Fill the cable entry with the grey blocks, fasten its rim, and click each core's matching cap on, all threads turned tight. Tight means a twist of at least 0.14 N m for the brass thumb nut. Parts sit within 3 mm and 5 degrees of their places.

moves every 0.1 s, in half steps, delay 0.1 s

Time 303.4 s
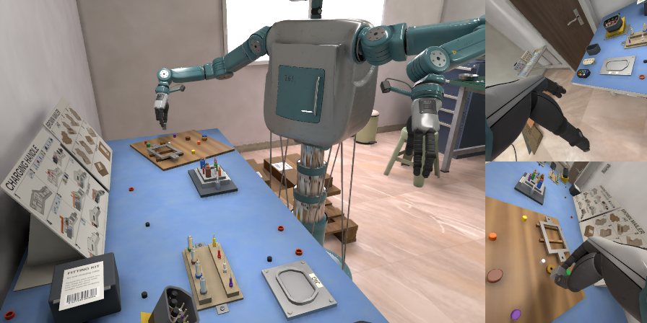C523 R404612630500600500483500401006t515531624i516560625m506544563e472556669 L594577430500600500523500597096t515512623i521394624m504394625e663512489

R575490382498484501500
R576492384499484498500e499502496
R576490384499482498500
R575490382497480499500
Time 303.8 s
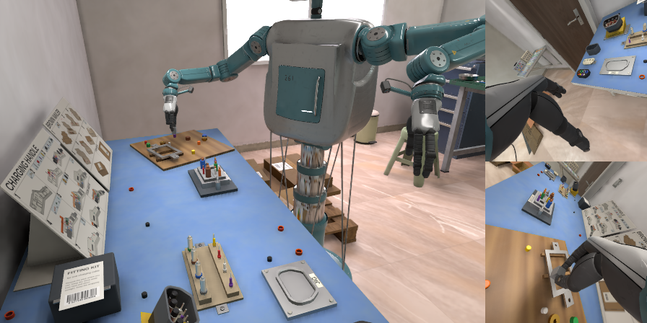C523 R420610605500600501494501400006t515531624i516560625m506544563e476558670 L594577430500600500523500597096t515512623i521394624m504394625e663512489

R575490382497480499500
R575488382500482500500
R575488382500482500500
R574490383498482501500
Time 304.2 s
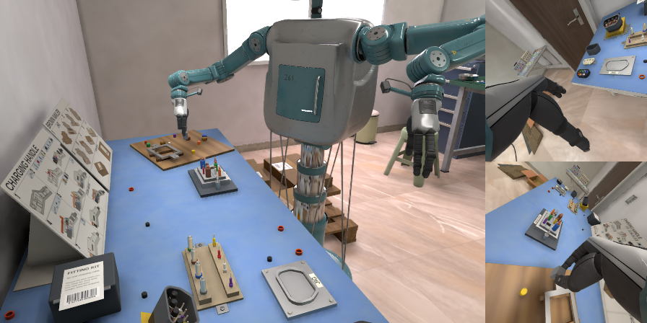C523 R436607581500600501508501400006t515531624i516560625m506544563e470559664 L594577430500600500523500597096t515512623i521394624m504394625e663511489

R574490383498484501500
R575488382497486499500e485560399
R573490386497486499500
R568494392500488500500
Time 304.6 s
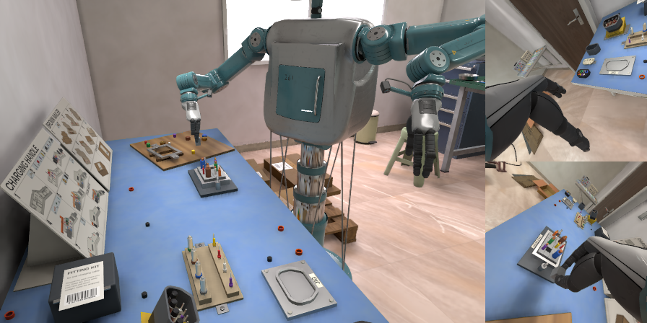C523 R453605556500600500519500402006t515531624i516560625m506544563e465569646 L594577430500600500523500597096t515512623i521394624m504394625e663512489

R551506418500492500500
R533524452
R516526480
R504514495498498501500
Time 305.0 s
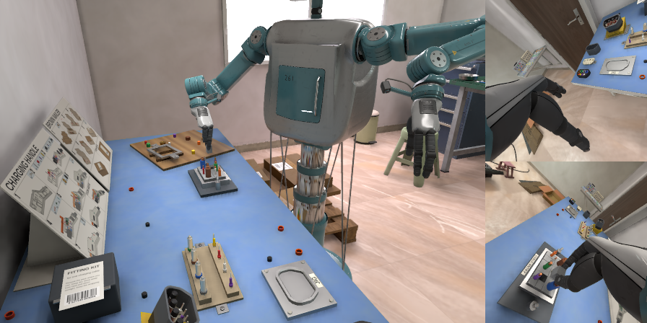C523 R464607538500600501525501403006t515531624i516560625m506544563e465577629 L594577430500600500523500597096t515512623i521394624m504394625e663512489

hold
hold
hold
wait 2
R503500501499502503500
